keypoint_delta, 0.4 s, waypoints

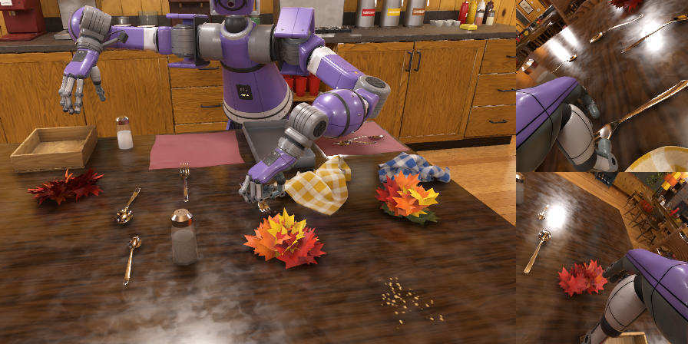R -456 308 1055, 0 100 0, -26 0 -97, 96, tips 15 -12 123, 21 106 124, 4 106 125, -13 107 122. L 13 492 840, 0 100 0, 91 0 42, 21, tips 17 -22 106, 17 -72 107, 6 -44 74, -10 -40 66. Base. Camera 1258, 0 44 90, 100 0 0

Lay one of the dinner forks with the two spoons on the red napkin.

R500500500 L499522499497501499505501502t500500500i500500500m500500500r500500500 B500500500
